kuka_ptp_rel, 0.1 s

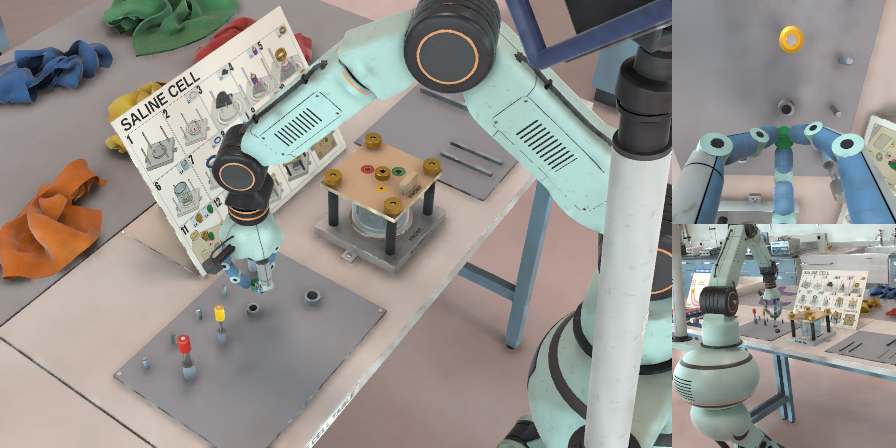R joints -24 33 95 -5 43 55, 470 212 70, 1 0 -100, 89 -46 1, 12, tips 0 -14 146, 13 7 146, -12 7 146. Torso joints 269. Base. Camera -181 870 1100, 43 -57 -70, -80 -60 -1

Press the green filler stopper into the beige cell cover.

PTP_REL {A1 1.57, A2 -2.30, A3 1.99, A4 0.21, A5 0.11, A6 -5.48}
GRIP(0.2)
